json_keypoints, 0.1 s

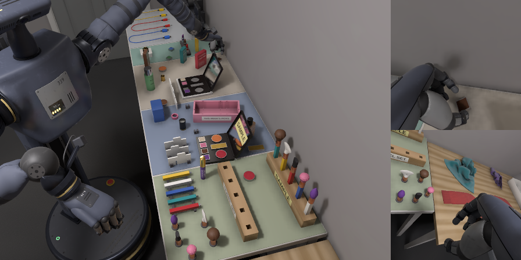R 531 -240 1039, 0 0 -100, 99 17 0, 16, tips 15 25 124, 15 69 126, 7 44 74, -10 40 66, -22 40 59. L 277 815 856, 26 -1 -97, -15 -99 -4, 21, tips 16 -22 125, 15 -72 126, 6 -43 74, -10 -40 66, -22 -40 59. Base. Camera 935 -458 1735, -39 60 -70, 86 51 -4
{"right": {"points": [530.9, -240.6, 1158.9, 512.9, -243.2, 1038.9, 548.6, -237.0, 1038.9], "thumb": [14.9, 25.1, 124.3], "index": [15.1, 68.6, 125.7], "middle": [6.6, 43.9, 74.0], "ring": [-9.7, 40.0, 65.7], "little": [-21.6, 39.5, 59.4]}, "left": {"points": [245.4, 815.7, 971.4, 273.7, 794.7, 854.9, 279.9, 835.5, 856.3], "thumb": [15.6, -21.5, 124.5], "index": [15.4, -72.2, 125.5], "middle": [6.3, -43.5, 74.3], "ring": [-9.9, -39.9, 65.7], "little": [-21.8, -39.6, 59.3]}, "base": [0.0, 0.0, 0.000]}

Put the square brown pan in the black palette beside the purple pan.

{"right": {"points": [530.0, -240.3, 1159.5, 512.0, -242.9, 1039.5, 547.8, -236.8, 1039.5], "thumb": [15.0, 25.2, 124.3], "index": [15.1, 67.6, 125.6], "middle": [6.5, 44.0, 74.2], "ring": [-9.7, 39.9, 65.7], "little": [-21.4, 39.5, 59.4]}, "left": {"points": [244.6, 816.3, 968.3, 272.5, 795.3, 851.6, 278.9, 836.1, 853.1], "thumb": [15.7, -21.4, 124.6], "index": [15.3, -72.0, 125.5], "middle": [6.1, -43.6, 74.2], "ring": [-9.9, -39.8, 65.7], "little": [-21.7, -39.6, 59.4]}}
